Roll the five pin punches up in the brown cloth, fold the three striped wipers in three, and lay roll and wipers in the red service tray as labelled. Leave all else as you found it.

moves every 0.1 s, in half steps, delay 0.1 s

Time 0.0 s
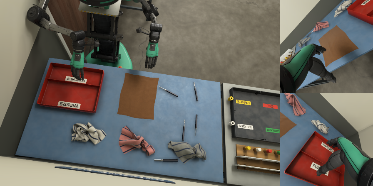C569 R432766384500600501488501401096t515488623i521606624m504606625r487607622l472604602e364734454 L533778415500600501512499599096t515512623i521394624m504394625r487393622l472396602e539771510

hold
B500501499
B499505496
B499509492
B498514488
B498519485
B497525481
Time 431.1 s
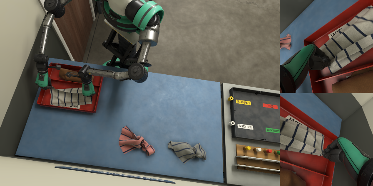C569 R372803370501600507480507402000t514546624i523551626m504547625r487547622l472549609e386733472 L433811366499596529498471596000t515460626i521448626m504452626r487453622l473451609e514731364

Lt502480492i498513495m501506497
Lt503477490i498514494
Lm500506497
hold
hold
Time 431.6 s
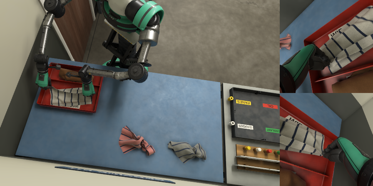C569 R372803370501600507480507402000t514546624i523551626m504547625r487547622l472549609e386733472 L433811366499596529498471596000t514456624i520449626m504453625r487453622l473451609e514731364

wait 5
R500494500 L501492498
R501488498498498499500 L501484496496502501500
R501478496496496501500 L502470494489504500500
R502470494496494501500 L503460492485506501500
R503464492493492502500 L501452492483508500500e503472492
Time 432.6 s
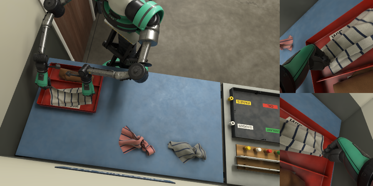C569 R372801370501600506481506402000t514546624i523551626m504547625r487547622l472549609e385732473 L433808365500597526499474597000t514456624i520449626m503453625r487453622l473451609e514729363

R503462492493492502500 L501450490483508500500e501470492
R503462492494492500500 L501450490483506500500
R503460492494492500500 L501452490483506500500
R503458491494496500500e494482506 L502450488483506500500
R503460491491498501500e493484508 L502452488485504501500
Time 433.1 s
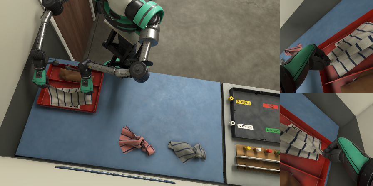C569 R372790367500600499488499401000t514547624i523551626m504547625r487547622l472549609e383729475 L434794362500600509506491599000t513456624i520449626m503453625r487453622l473451609e516722361

R501458490491500501500e494484506 L501452490485504501500
R501458490491500501500 L500452487485504501500
R501458490491500501500 L500452487485504501500
R501460490491500501500 L500452487487502502500t504481492
R501456490491500501500 L502454488487502502500
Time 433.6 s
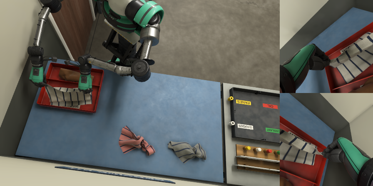C569 R373781365499600492488492401000t514547624i522551626m504547625r487547622l472549609e382726476 L434783358499600497509503599000t513456624i520449626m503453625r487453622l473451609e517717360

R501458490491500501500 L502456488487502500500
R503470492 L501468492489502500500
R502482494496500501500 L500478494494502500500e498484499
R501490496
R498496499
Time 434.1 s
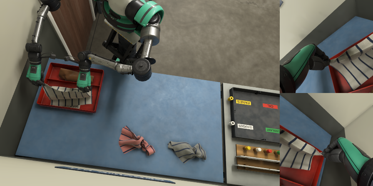C569 R373772362498599486488486402000t514547624i523551626m504547625r487547622l472549609e381724477 L434773355499599487511513598000t513456624i520449626m503453625r487453622l473451609e518713360

hold
hold
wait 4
L500498500
hold
R502498501 L500496500497500501500
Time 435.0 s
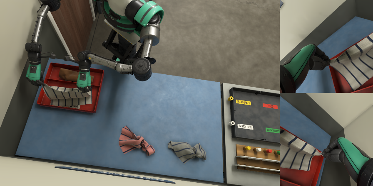C569 R373772362498599486488486402000t514547624i522551626m504547625r487547622l472549609e381724477 L434773355499599487511513598000t513456624i520449626m503453625r487453622l473451609e518713360

R502492501 L500492500
R500484500498500499500 L502484501497500501500
R499474502496500501500 L501474503496500501500
R501468504493500502500 L503466503494500500500
R501462504493500502500 L502462505491500501500
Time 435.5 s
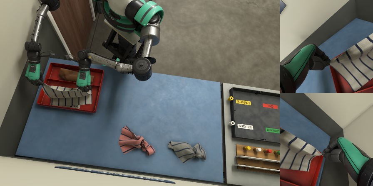C569 R373769362498599484488484402000t514547624i523551626m504547625r487547622l472549609e380723477 L434770355498599485511515598000t513456624i520449626m503453625r487453622l473451609e518712360

R501462504492500499500e493484514 L502460505491500501500
R501462504492500499500 L502460505493500502500
R500462506493500502500 L502460505494500500500
R500464506493500502500 L502462505492500499500
R501462504494498500500 L502460507491500501500
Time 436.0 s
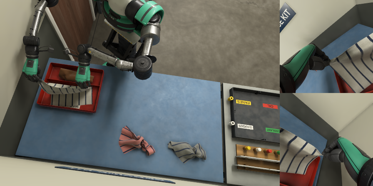C569 R373760363497597478488478403000t514546624i523551626m504547625r487547622l472549609e378720481 L434760355497598478511522597000t513456624i520449626m503453625r487453622l473451609e518708360

R500462506494500500500 L504460508493500502500
R502460507491500501500 L504460508493500502500e499476502
R501462509491500501500 L502460507491500501500
R501462509494500500500 L502462507491500501500
R501464509496500501500 L504462508494500500500
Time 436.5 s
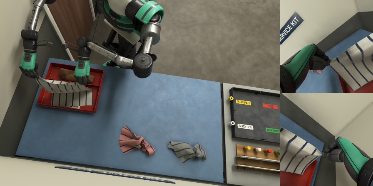C569 R373750364497596471489471405000t514546624i522551626m504547625r487547622l472549609e377718485 L435750357496596471511529595000t513456624i520449626m503453625r487453622l473451609e518703360

R502462507496500501500 L504462508496500501500
R501460509496500501500 L503460510496500501500e497468503
R502460511496500501500 L502462511496500501500e497456508
R502460513496500501500 L504460512496500501500e498446512
R502460513496500501500e495486515 L504460514496500501500e498450512
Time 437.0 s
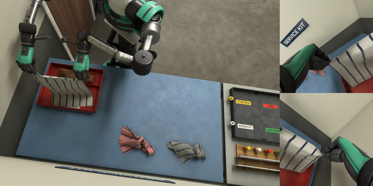C569 R373740366496594467489467406000t514546624i522551626m504547625r487547622l472549609e376715488 L435740359496594466511534593000t513456624i520449626m503453625r487453622l473451609e517697361

R502464513496500501500 L504462514496500501500e497454514
R502460513494498500500 L504460514496500501500e498450516
R501462515 L505462517496500501500e498452518
R502464518496500501500 L504464518496500499500e500454519
R502462518496500501500 L504464518496500499500e499454521
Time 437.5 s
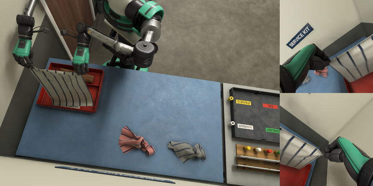C569 R373730370496593463490463408000t514546624i522551626m504547625r487547622l472549609e375712492 L436730362495592462511538592000t513456624i520449626m503453625r487453622l473451609e517684365

R502464520496500501500 L502464518496500501500e500452523
R504464518496500501500 L504464518e500454525
R503468520 L503466520496500501500e502454526
R503468522497500501500 L505468523e501456528
R502472520 L503474522e499460527
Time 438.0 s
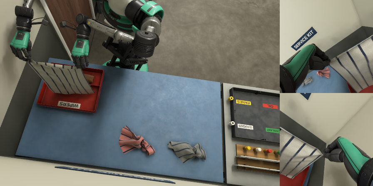C569 R374721374496591460489460409000t514546624i522551626m504547625r487547622l472549609e374710497 L437721367495591459511541590000t513456624i520449626m503453625r487453622l473451609e517672371

R501480515498500499500 L503482516e501470522
R503488510 L501488509498500499500e500478517
hold
hold
hold
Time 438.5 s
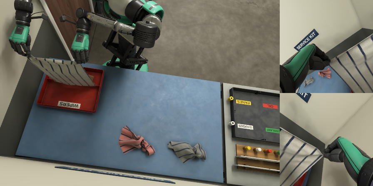C569 R374717378495591459489458410000t514546624i522551626m504547625r487547622l472549609e374709500 L437716370495590457511543590000t513456624i520449626m503453625r487453622l473451609e517665376

hold
hold
hold
hold
hold
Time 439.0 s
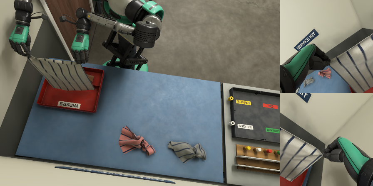C569 R374717378496591459489458410000t514546624i522551626m504547625r487547622l472549609e374709500 L437716370495590458511543590000t513456624i520449626m503453625r487453622l473451609e517665376

hold
hold
R499498502
hold
hold
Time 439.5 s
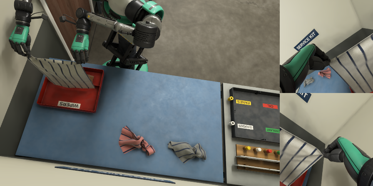C569 R374717378496591459489458410000t514546624i522551626m504547625r487547622l472549609e374709500 L437716370495590458511543590000t513456624i520449626m503453625r487453622l473451609e517665376

hold
hold
hold
hold
hold
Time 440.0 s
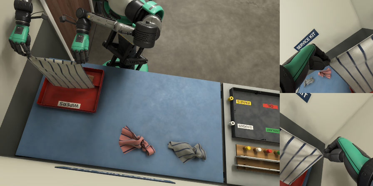C569 R374716378496591459489458410000t514546624i522551626m504547625r487547622l472549609e374709500 L437716370495590458511543590000t513456624i520449626m503453625r487453622l473451609e517665376

hold
hold
hold
hold
hold
